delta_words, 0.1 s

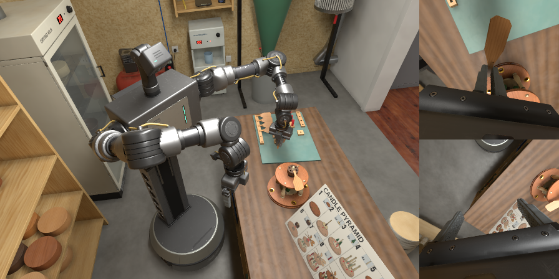R 28 798 531, 0 100 0, 48 0 88, 110. L 292 1038 975, 2 100 2, 86 0 -51, 9. Base. Camera 1219, -6 71 71, 100 8 0

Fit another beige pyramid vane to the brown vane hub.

R right 0 L right 11 up 24 near 51 tipaway 1 ccw 16 close 9 B500500500
